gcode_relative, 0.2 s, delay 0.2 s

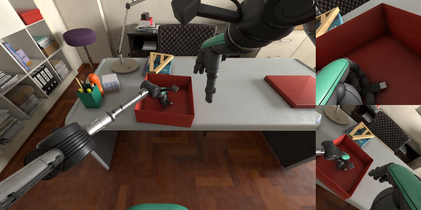R 415 -116 326, 0 0 -100, 100 0 0, 96, tips 15 -12 123, 21 106 124, 4 106 125, -13 107 122, -28 104 102. L 650 -47 2, -4 -26 -97, -98 18 -1, 6, tips 18 -31 107, 18 -60 109, 6 -44 66, -10 -42 59, -21 -41 54. Camera 151 0 522, 68 0 -73, 0 -100 0

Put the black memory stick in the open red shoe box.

T2 G91 G1 X0.0 Y0.0 Z0.0 A0.0 B0.0 C0.0 S7.8
T2 M100 (thumb) -0.1 2.1 0.0
T2 M100 (index) 0.1 -2.1 -0.1
